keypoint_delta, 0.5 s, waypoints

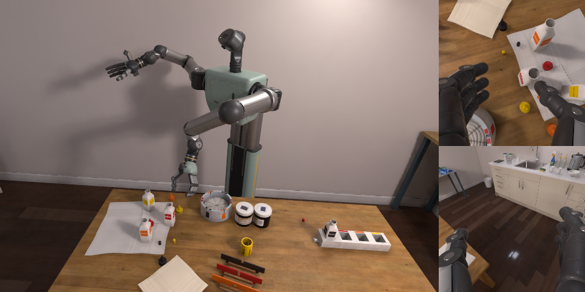R -573 399 1483, -75 34 -57, -61 -3 79, 126, tips 0 -75 145, 23 74 147, 0 74 147, -23 74 147. L -142 806 988, -23 80 -55, -91 2 41, 66, tips 0 42 145, 23 -41 147, 0 -41 147, -23 -41 147. Base. Camera 1007, 2 49 87, 100 -5 0

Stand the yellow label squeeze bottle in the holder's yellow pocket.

R500500500500501500499501500 L325528584487497513479498497t500500500i500500500m500500500r500500500 B500500500
